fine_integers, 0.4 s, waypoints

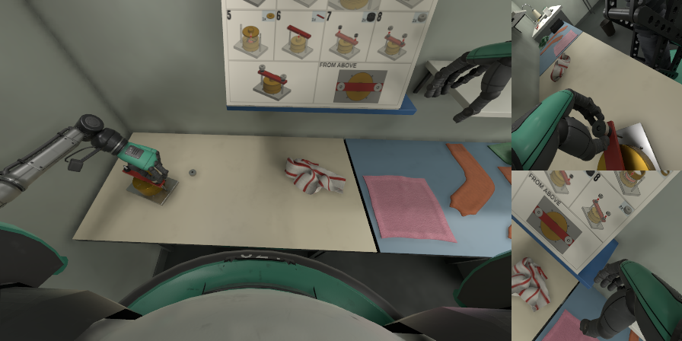R 419 -378 1193, 0 1 -100, 98 18 0, 65, tips 15 7 124, 21 86 126, 4 86 125, -13 87 122, -28 89 109. L 394 361 894, 0 0 -100, 14 99 0, 24, tips 16 -26 124, 24 -65 126, 5 -65 125, -10 -43 56, -22 -42 51. Base. Head 2 55. Camera 79 3 1431, 55 2 -83, 4 -100 0
41924,-37840,119306,-20127,-24057,-137,6459,1487,671,12417,2086,8629,12554,379,8632,12544,-1276,8686,12173,-2766,8872,10939,39391,36083,89353,-2267,-31334,-74,2431,1646,-2578,12442,2397,-6514,12559,520,-6504,12502,-1000,-4293,5575,-2180,-4206,5081,0,0,0,380,9675

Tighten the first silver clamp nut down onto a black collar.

41860,-37843,119323,-20131,-24061,-137,6459,1462,626,12388,2079,8581,12554,383,8601,12507,-1295,8737,12168,-2755,8877,10961,39307,36028,89347,11123,-29346,-116,2823,1746,-2478,12442,2397,-6714,12560,520,-6804,12502,-1012,-4321,5558,-2113,-4129,5148,9,11,4,384,9676
